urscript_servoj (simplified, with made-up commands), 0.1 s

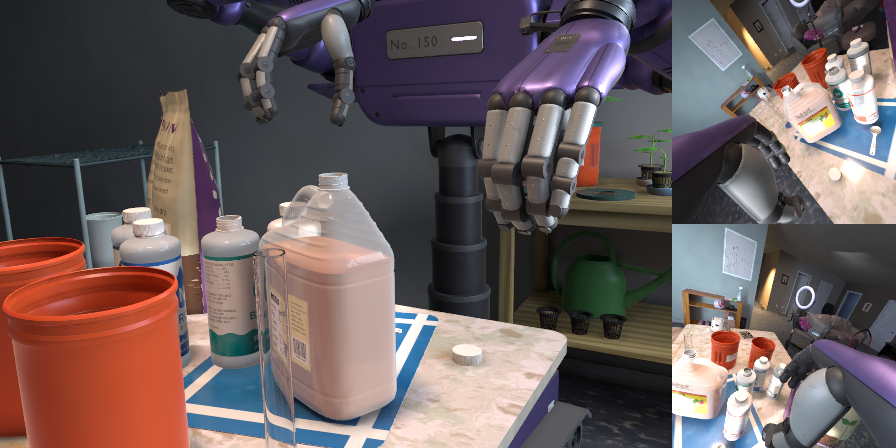R joints 112 9 -91 111 61 -104 134, 705 60 361, 29 20 -94, 83 -53 15, 95, tips 26 22 218, 37 142 219, 7 144 219, -22 144 213, -48 148 192. L joints 47 56 -23 116 58 -90 25, 742 478 230, 0 1 -100, -98 18 1, 74, tips 27 -30 218, 36 -128 219, 7 -132 219, -22 -133 213, -48 -155 191. Torso joints 415. Camera 1528 768 386, -77 -61 -21, -61 79 -4
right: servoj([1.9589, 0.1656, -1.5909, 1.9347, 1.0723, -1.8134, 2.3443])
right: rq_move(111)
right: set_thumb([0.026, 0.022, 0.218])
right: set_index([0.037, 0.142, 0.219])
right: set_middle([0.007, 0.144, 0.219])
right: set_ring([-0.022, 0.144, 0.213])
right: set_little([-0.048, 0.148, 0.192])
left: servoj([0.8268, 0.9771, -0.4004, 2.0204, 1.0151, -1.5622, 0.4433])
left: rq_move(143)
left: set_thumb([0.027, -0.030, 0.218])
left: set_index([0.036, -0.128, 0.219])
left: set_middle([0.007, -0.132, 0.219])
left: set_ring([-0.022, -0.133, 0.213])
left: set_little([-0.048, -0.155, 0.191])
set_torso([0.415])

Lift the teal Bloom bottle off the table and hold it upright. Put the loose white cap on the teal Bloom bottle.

right: servoj([1.9270, 0.1283, -1.6149, 1.8919, 1.0155, -1.8373, 2.4679])
right: rq_move(110)
right: set_thumb([0.026, 0.020, 0.218])
right: set_index([0.037, 0.143, 0.219])
right: set_little([-0.048, 0.148, 0.191])
left: servoj([0.8086, 0.9535, -0.4162, 2.0232, 0.9972, -1.5349, 0.4384])
left: rq_move(164)
left: set_thumb([0.027, -0.038, 0.218])
left: set_index([0.036, -0.123, 0.219])
left: set_middle([0.007, -0.122, 0.219])
left: set_ring([-0.022, -0.123, 0.213])
left: set_little([-0.048, -0.142, 0.191])
